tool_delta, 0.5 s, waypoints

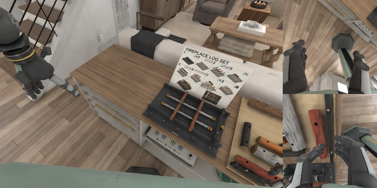R 563 632 26, 1 100 1, -56 2 -83, 25, tips 0 -22 145, 23 21 147, 0 20 147, -23 20 147. L -311 351 275, 1 100 0, 100 -1 -8, 126, tips 0 76 145, 23 -74 147, 0 -74 147, -23 -74 147. Base. Camera 732, 0 80 60, 100 0 0

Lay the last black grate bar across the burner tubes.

R503499502500499500501t500500500i500501500m500501500r500501500 L500505498501500500500 B499497500
